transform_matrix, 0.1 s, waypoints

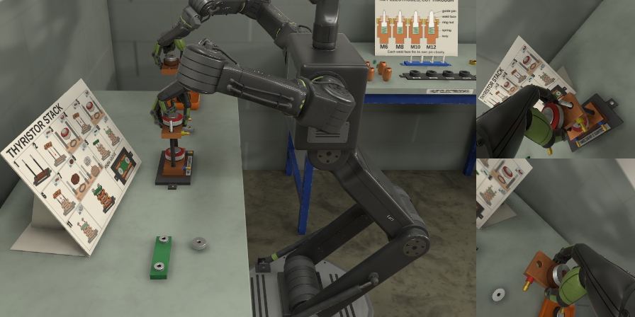R 458 -275 224, 0 -8 -100, 100 3 0, 47, tips 14 16 124, 24 79 125, 6 79 125, -10 43 56, -22 42 51. L 430 5 153, -2 18 -98, -100 1 2, 47, tips 15 -17 125, 24 -80 125, 6 -80 125, -10 -43 56, -22 -42 50. Base. Camera 290 1220 755, -3 -86 -51, -100 3 2
right matrix: -0.030 1.000 -0.001 0.458 0.996 0.030 -0.084 -0.275 -0.084 -0.003 -0.996 0.224; gripper: 0.047; thumb: 0.014 0.016 0.124; index: 0.024 0.079 0.125; middle: 0.006 0.079 0.125; ring: -0.010 0.043 0.056; little: -0.022 0.042 0.051
left matrix: -0.017 -1.000 -0.018 0.430 -0.984 0.013 0.177 0.005 -0.176 0.020 -0.984 0.153; gripper: 0.047; thumb: 0.015 -0.017 0.125; index: 0.024 -0.080 0.125; middle: 0.006 -0.080 0.125; ring: -0.010 -0.043 0.056; little: -0.022 -0.042 0.050
base: 0.000 0.000 0.000

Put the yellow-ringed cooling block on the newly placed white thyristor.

right matrix: -0.024 1.000 0.004 0.458 0.996 0.024 -0.081 -0.276 -0.081 0.002 -0.997 0.227; gripper: 0.033; thumb: 0.017 0.059 0.109; index: 0.022 0.055 0.120; middle: 0.006 0.057 0.118; ring: -0.010 0.044 0.056; little: -0.021 0.042 0.051
left matrix: -0.013 -1.000 0.000 0.429 -0.991 0.013 0.136 0.005 -0.136 0.002 -0.991 0.093; gripper: 0.033; thumb: 0.018 -0.060 0.109; index: 0.022 -0.057 0.120; middle: 0.005 -0.057 0.118; ring: -0.010 -0.042 0.056
